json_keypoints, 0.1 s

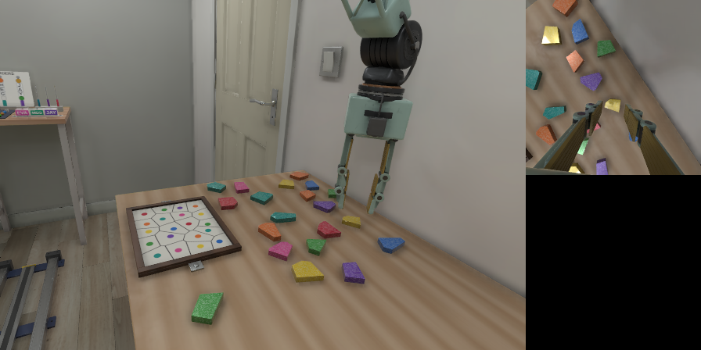R 978 142 67, 0 0 -100, 73 -68 0, 55. Camera 470 -276 356, 47 81 -37, 88 -48 7
{"arm": {"points": [977.6, 142.1, 187.1, 950.4, 167.7, 67.1, 1005.0, 116.9, 67.1]}}

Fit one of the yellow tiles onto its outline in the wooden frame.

{"arm": {"points": [975.4, 142.4, 177.1, 948.2, 168.0, 57.1, 1002.8, 117.2, 57.1]}}
